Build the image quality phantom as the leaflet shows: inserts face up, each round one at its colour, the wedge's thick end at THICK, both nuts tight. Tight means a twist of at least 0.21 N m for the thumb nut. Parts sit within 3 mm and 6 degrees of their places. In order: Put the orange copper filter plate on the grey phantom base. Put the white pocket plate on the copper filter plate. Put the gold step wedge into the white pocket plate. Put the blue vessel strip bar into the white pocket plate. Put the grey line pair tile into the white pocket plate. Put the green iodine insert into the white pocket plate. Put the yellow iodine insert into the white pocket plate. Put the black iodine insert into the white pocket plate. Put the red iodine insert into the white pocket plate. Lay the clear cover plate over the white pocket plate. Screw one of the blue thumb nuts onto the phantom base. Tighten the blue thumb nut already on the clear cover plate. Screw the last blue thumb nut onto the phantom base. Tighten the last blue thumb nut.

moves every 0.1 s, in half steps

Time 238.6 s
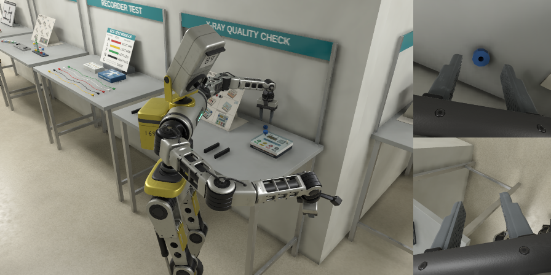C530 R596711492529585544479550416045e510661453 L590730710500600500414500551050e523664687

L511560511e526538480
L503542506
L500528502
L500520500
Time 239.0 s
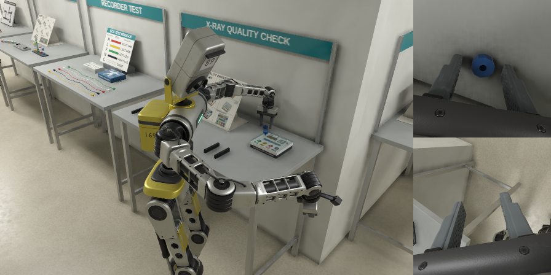C530 R596711492529585544479550416045e510662453 L591743713500600499415500553050e528670684

hold
L500502498
hold
L500500500
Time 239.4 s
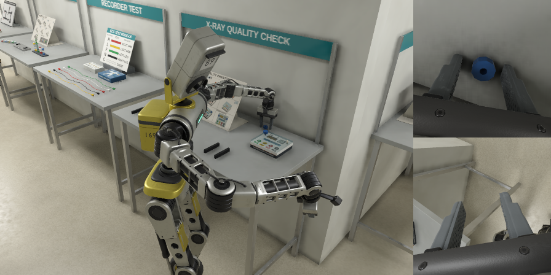C530 R596711492529585544479550416045e510662453 L591744712500600499415500553050e528670684

L500500500500500500460
L500500500500500500460
L500500500500500500460
L500500500500500500473
L500498500
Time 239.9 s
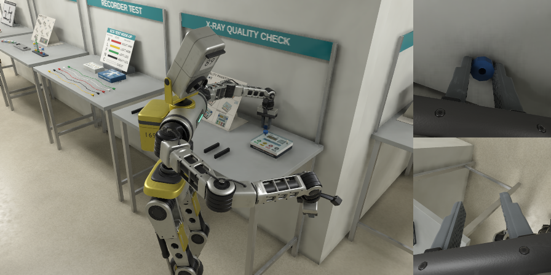C530 R596711492529585544479550416045e510662453 L591744713500600499415500553027e528670684

L500488500
L502476498500498500500
L505456488500488500500
L508442473500472500500
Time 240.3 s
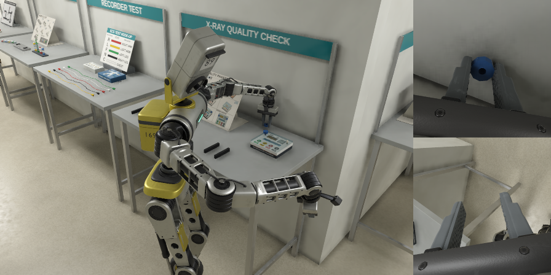C530 R596711492529585544479550416045e510662453 L592739711500600499413500550027e526668685

L512440453500444500500
L519446436500420500500
L522458426500410500500
L521468422500408500500
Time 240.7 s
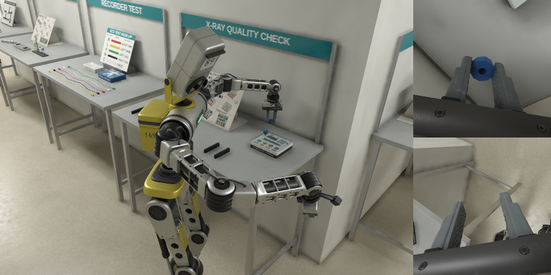C530 R596711492529585544479550416045e510662453 L595727698500600500400500498027e524664687

L523474420498408500500
L525480418498408500500
L525484416500408500500
L523488416500408500500
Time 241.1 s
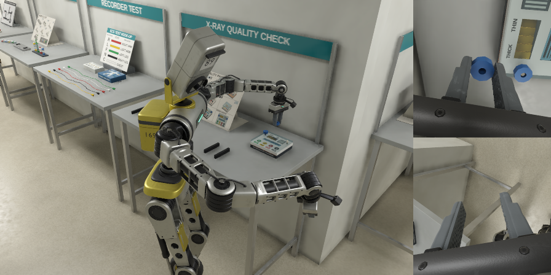C530 R596711492529585543479550416045e510662453 L601722680500600500425500434027e529666684

L525492416500408500500
L525496416498408500500
L525498416500408500500
L523500418500412500500
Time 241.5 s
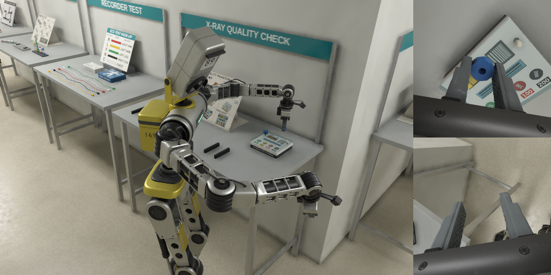C530 R596711492529585543479550416045e510662453 L606721661500600500485500401027e536670678

L518502432500426500500
L514504451500444500500
L508504473500470500500
hold
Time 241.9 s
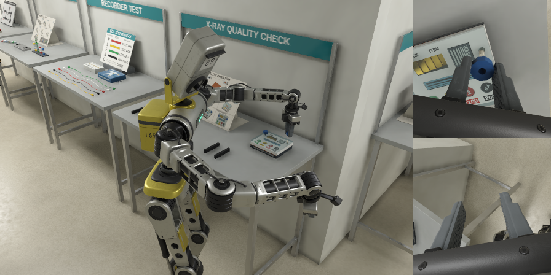C530 R596711492529585543479550416045e510662453 L609721650500600500526500403027e541673673

L500500500498498500500
hold
L500504500500500500500
L498520502
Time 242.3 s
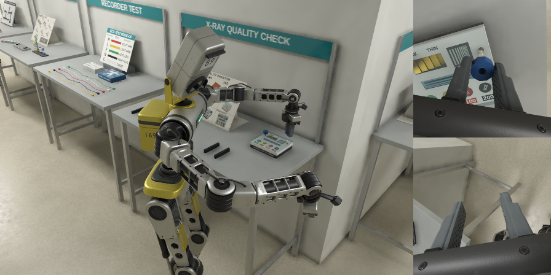C530 R596711492529585544479550416045e510662453 L609721650500600500528500404027e541673673

L496536502
L498534502
L500524500
L500516500
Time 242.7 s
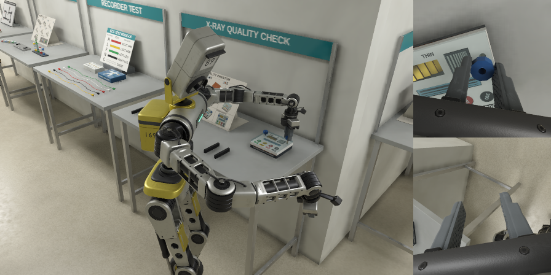C530 R596711492529585544479550416045e510662453 L609728650500600500528500404027e541675673

L500510500
L500508500
L500508500
L500506500
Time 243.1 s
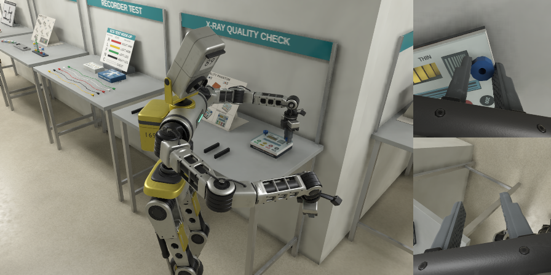C530 R596711492529585544479550416045e510662453 L609730650500600500528500404027e540675673

hold
hold
hold
L500504500
L500506500500508500500
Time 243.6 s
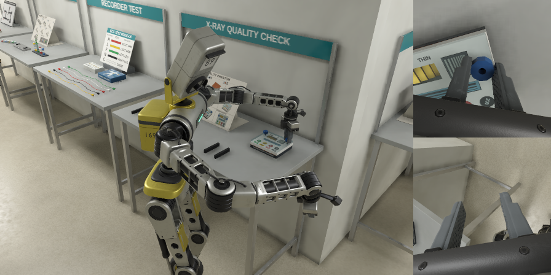C530 R596711492529585544479550416045e510662453 L609731650500600500528500404027e540676673

L500504500500548500500
L500502500500592500500
L500504502500612500500
L500504502500616500500
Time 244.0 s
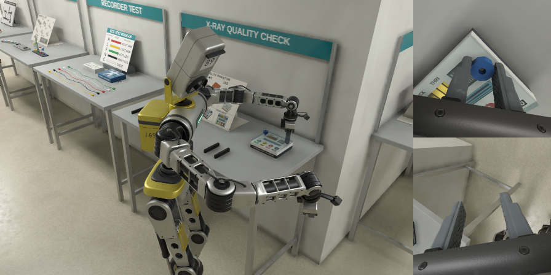C530 R596711492529585544479550416045e510662453 L609731650500600500470500405027e540675673

L502504502500616500500
L502504500500616500500
L502504500500616500500
L502504500500616500500
